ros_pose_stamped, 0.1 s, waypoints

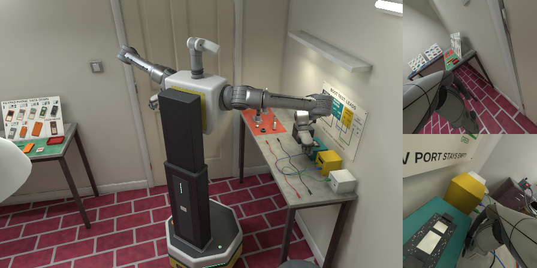R 415 -525 843, 7 1 -100, -76 -64 -6, 0, tips 18 43 122, 20 63 123, 7 48 68, -11 46 60. L 203 499 982, 4 9 -100, 58 -81 -5, 15, tips 16 -29 122, 18 -73 124, 7 -47 80, -11 -43 71. Base. Camera -1066 -830 1894, 68 50 -53, 57 -82 -5
right_pose: {position: {x: 0.4152, y: -0.5250, z: 0.8431}, orientation: {x: -0.905, y: 0.423, z: -0.030, w: 0.019}}
right_gripper: {position: 0.0000}
right_thumb: {thumb_x: 0.0183, thumb_y: 0.0426, thumb_z: 0.1224}
right_index: {index_x: 0.0197, index_y: 0.0634, index_z: 0.1226}
right_middle: {middle_x: 0.0072, middle_y: 0.0483, middle_z: 0.0678}
right_ring: {ring_x: -0.0109, ring_y: 0.0464, ring_z: 0.0602}
left_pose: {position: {x: 0.2033, y: 0.4994, z: 0.9818}, orientation: {x: -0.952, y: -0.302, z: -0.032, w: 0.037}}
left_gripper: {position: 0.0152}
left_thumb: {thumb_x: 0.0161, thumb_y: -0.0288, thumb_z: 0.1223}
left_index: {index_x: 0.0178, index_y: -0.0732, index_z: 0.1236}
left_middle: {middle_x: 0.0068, middle_y: -0.0473, middle_z: 0.0799}
left_ring: {ring_x: -0.0107, ring_y: -0.0435, ring_z: 0.0709}
base: {forward: 0.0000, left: 0.0000, turn_left: 0.000}

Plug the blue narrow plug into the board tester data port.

right_pose: {position: {x: 0.4126, y: -0.5216, z: 0.8412}, orientation: {x: -0.905, y: 0.425, z: -0.028, w: 0.016}}
right_thumb: {thumb_x: 0.0234, thumb_y: 0.0627, thumb_z: 0.1113}
right_index: {index_x: 0.0223, index_y: 0.0473, index_z: 0.1146}
right_middle: {middle_x: 0.0072, middle_y: 0.0483, middle_z: 0.0677}
right_ring: {ring_x: -0.0109, ring_y: 0.0455, ring_z: 0.0607}
left_pose: {position: {x: 0.2036, y: 0.4986, z: 0.9821}, orientation: {x: -0.952, y: -0.302, z: -0.028, w: 0.037}}
left_gripper: {position: 0.0155}
left_thumb: {thumb_x: 0.0164, thumb_y: -0.0292, thumb_z: 0.1226}
left_index: {index_x: 0.0177, index_y: -0.0736, index_z: 0.1235}
left_middle: {middle_x: 0.0068, middle_y: -0.0473, middle_z: 0.0800}
left_ring: {ring_x: -0.0107, ring_y: -0.0439, ring_z: 0.0706}
base: {forward: -0.0001, left: 0.0001, turn_left: 0.000}
